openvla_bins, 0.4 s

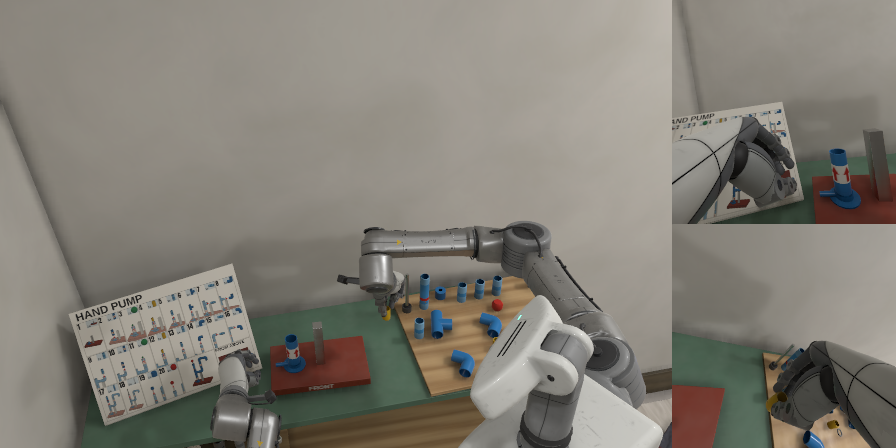R 128 214 1585, 5 81 59, 38 -56 74, 13, tips 16 36 135, 26 64 136, 7 67 136, -11 45 64. L -201 353 1515, 28 20 94, 48 82 -32, 12, tips 16 -37 134, 26 -64 135, 6 -65 135, -11 -44 71. Base. Camera 1300, -6 -81 -58

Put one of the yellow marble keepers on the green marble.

58 109 104 128 130 129 0 128 128 128 128 128 128 128 128 128 128 128 128 128 128 128 128 128 128 30 128 128 128 128 128 128 128 128 128 128 128 128 128 128 128
